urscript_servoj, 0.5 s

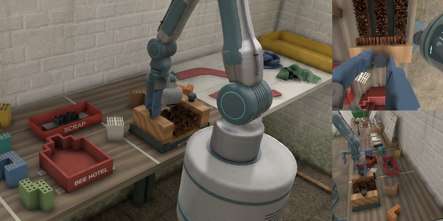R joints -6 17 140 0 24 -68, 371 34 134, 0 0 -100, -96 27 0, 35. Torso joints 247. Base. Camera -559 900 843, 62 -62 -48, -66 -75 11
servoj([-0.0995, 0.2897, 2.4393, -0.0059, 0.4110, -1.1944])
rq_move(154)
set_torso([0.247])
set_base([0.000, 0.000, 0.0000])

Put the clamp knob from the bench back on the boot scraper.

servoj([-0.1263, 0.3176, 2.3937, 0.0037, 0.4303, -0.0427])
rq_move(183)
set_base([0.000, 0.000, 0.0002])
